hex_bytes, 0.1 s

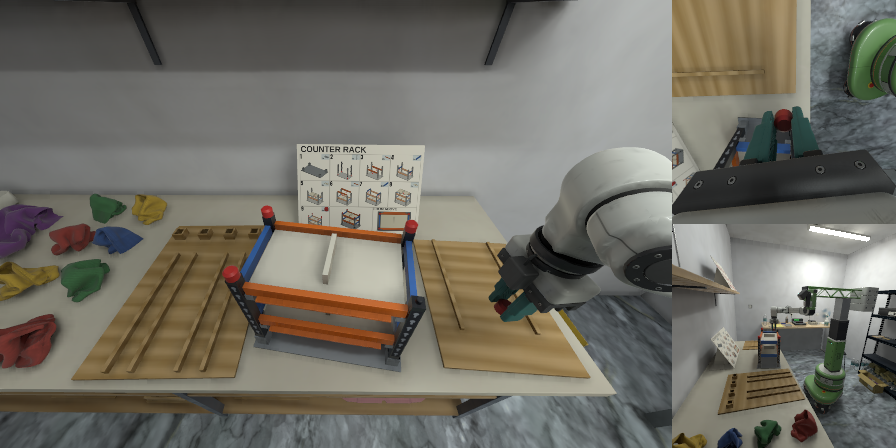R 281 358 187, 0 100 0, 9 0 -100, 23. Base. Head 0 43. Camera 590, 0 68 73, 100 0 0

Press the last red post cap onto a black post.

70B8067418027EF891FFF800800800800800
